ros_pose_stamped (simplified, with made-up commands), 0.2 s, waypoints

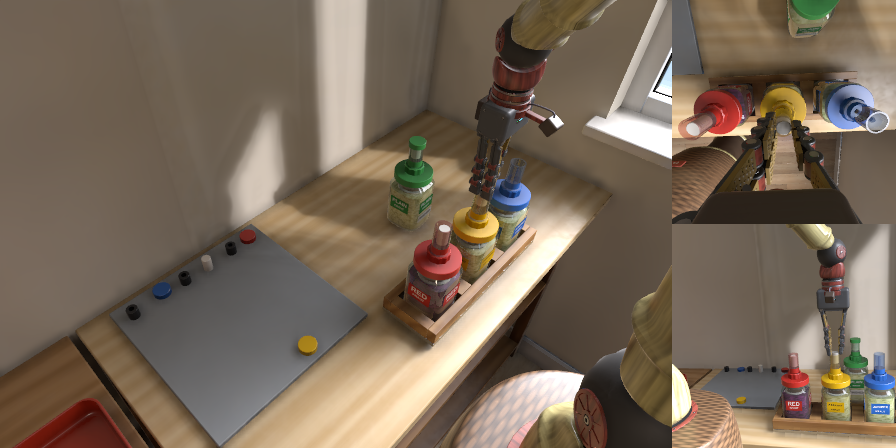R 403 -368 266, 0 0 -100, 0 -100 0, 19. Base. Camera 101 336 854, 51 -51 -70, -71 -70 -1
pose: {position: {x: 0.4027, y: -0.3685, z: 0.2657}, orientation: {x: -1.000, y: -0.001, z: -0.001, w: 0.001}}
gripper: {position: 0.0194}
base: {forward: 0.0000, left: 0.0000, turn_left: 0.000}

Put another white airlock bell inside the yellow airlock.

pose: {position: {x: 0.4035, y: -0.3683, z: 0.2660}, orientation: {x: -1.000, y: -0.003, z: -0.002, w: 0.000}}
gripper: {position: 0.0137}
base: {forward: 0.0006, left: 0.0000, turn_left: 0.000}
